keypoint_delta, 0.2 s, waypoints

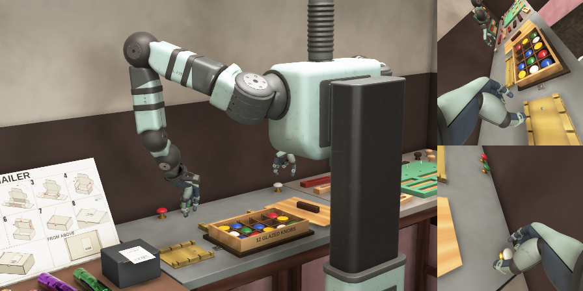R 228 582 2059, 1 100 -1, -93 1 36, 29, tips 12 11 105, 12 68 105, 5 37 62, -8 34 55. L -95 540 1548, -1 100 -1, -42 -2 -91, 24, tips 13 -14 105, 13 -64 105, 5 -36 62, -8 -34 55. Base. Camera 1451, -1 22 97, 100 3 0

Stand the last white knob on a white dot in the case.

R483513543502500497496499506t500500500i500500500m500500500r500500499 L477501478505499493498499505t500500500i500500500m500500500r500500500 B500500500
